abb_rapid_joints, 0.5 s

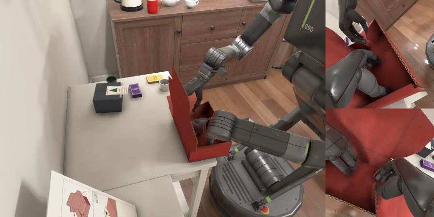R joints 13 22 -33 110 14 -68 49, 440 -84 823, 2 34 -94, 100 -5 0, 9, tips 15 38 121, 21 61 124, 4 65 124, -12 68 122, -27 70 109. L joints 44 26 -57 80 78 -65 -59, 453 58 797, 5 0 -100, 5 100 0, 70, tips 17 -5 124, 21 -89 125, 4 -91 125, -13 -93 122, -27 -91 109. Torso joints 342. Base. Camera 736 518 1444, -20 -71 -68, -96 27 0
T_ROB_R: MoveAbsJ [13.4,22.0,-32.6,110.2,14.0,-68.0,49.3], vmax, fine, tool0;
T_ROB_R: g_MoveTo 9.4;
T_ROB_R: Set_thumb [15.3,38.5,121.4];
T_ROB_R: Set_index [20.5,61.2,123.8];
T_ROB_R: Set_middle [4.1,64.6,124.2];
T_ROB_R: Set_ring [-12.3,67.9,121.8];
T_ROB_R: Set_little [-27.5,69.7,109.4];
T_ROB_L: MoveAbsJ [43.7,26.1,-57.0,79.8,77.7,-64.9,-58.9], vmax, fine, tool0;
T_ROB_L: g_MoveTo 70.5;
T_ROB_L: Set_thumb [16.6,-4.8,124.4];
T_ROB_L: Set_index [21.5,-89.3,124.9];
T_ROB_L: Set_middle [4.0,-91.2,124.9];
T_ROB_L: Set_ring [-12.6,-92.9,121.9];
T_ROB_L: Set_little [-26.7,-90.6,108.6];
Set_torso [341.9];
Set_base [0.0,0.0,0.0];

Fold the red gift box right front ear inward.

T_ROB_R: MoveAbsJ [13.9,15.9,-34.4,109.9,9.8,-76.5,54.7], vmax, fine, tool0;
T_ROB_R: g_MoveTo 19.9;
T_ROB_R: Set_thumb [15.8,30.4,123.6];
T_ROB_R: Set_index [20.5,64.2,124.8];
T_ROB_R: Set_middle [4.1,65.5,124.5];
T_ROB_R: Set_ring [-12.3,67.8,121.8];
T_ROB_R: Set_little [-27.5,69.4,109.4];
T_ROB_L: MoveAbsJ [43.1,25.9,-57.2,78.8,77.6,-64.4,-60.0], vmax, fine, tool0;
T_ROB_L: g_MoveTo 73.7;
T_ROB_L: Set_thumb [14.7,-2.3,124.4];
T_ROB_L: Set_index [21.3,-91.0,124.9];
T_ROB_L: Set_middle [4.0,-91.5,125.0];
T_ROB_L: Set_ring [-12.6,-92.7,121.9];
T_ROB_L: Set_little [-28.1,-93.7,107.5];
